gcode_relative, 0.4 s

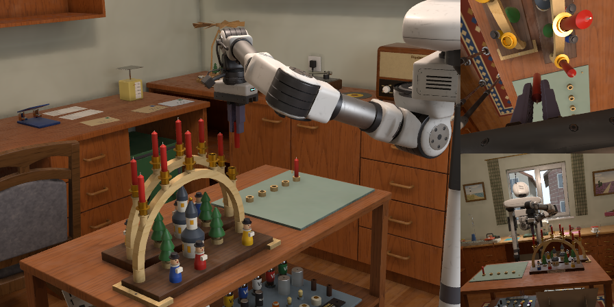R 704 45 287, 0 -1 -100, 98 -19 0, 13. Base. Camera -143 1484 706, 50 -82 -28, -86 -51 -3

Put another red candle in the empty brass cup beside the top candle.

G91 G1 X-10.1 Y87.9 Z32.5 A0.0 B0.0 C0.0 S0.0
